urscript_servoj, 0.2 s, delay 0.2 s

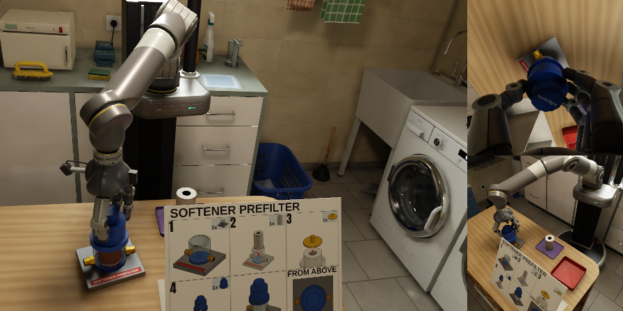R joints 7 52 -34 68 6 80 144, 676 -298 147, 0 0 -100, -88 47 0, 70, tips 0 -45 176, 30 40 178, 0 49 178, -30 37 177. Torso joints 776. Camera 1481 -435 814, -76 42 -49, 42 90 13
servoj([0.1267, 0.9146, -0.5924, 1.1882, 0.1000, 1.3961, 2.5120])
rq_move(137)
set_thumb([0.000, -0.045, 0.176])
set_index([0.030, 0.040, 0.178])
set_middle([0.000, 0.049, 0.178])
set_ring([-0.030, 0.037, 0.177])
set_torso([0.776])

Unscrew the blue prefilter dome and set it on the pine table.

servoj([0.2314, 0.8658, -0.3865, 1.1930, -0.0597, 1.3488, 1.7256])
rq_move(162)
set_thumb([0.000, -0.021, 0.170])
set_index([0.030, 0.029, 0.176])
set_middle([0.000, 0.029, 0.175])
set_ring([-0.030, 0.030, 0.176])
